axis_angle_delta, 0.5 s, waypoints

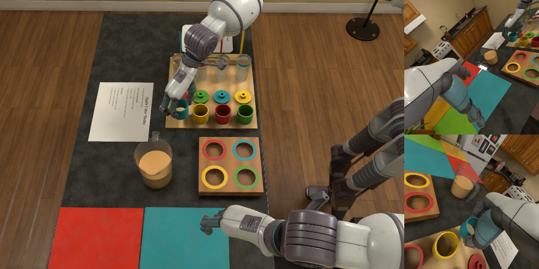R 820 140 95, 1 0 -100, 62 78 1, 53, tips 22 20 153, 30 93 154, 6 95 154. L 599 639 297, -1 -1 -100, -95 32 0, 119, tips 21 14 152, 30 -130 154, 6 -130 154. Base. Camera 660 901 1125, 6 -54 -84, -99 -12 1

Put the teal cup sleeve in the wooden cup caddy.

right position: -17.3 8.5 2.2; rotation: -0.68 -0.73 0.04 3.6; gripper: 3.8; thumb: 0.1 1.1 -0.1; index: 0.0 -0.7 -0.1; middle: 0.0 -0.4 -0.1
left position: -0.1 0.0 0.0
base: 0.0 0.0 0.0
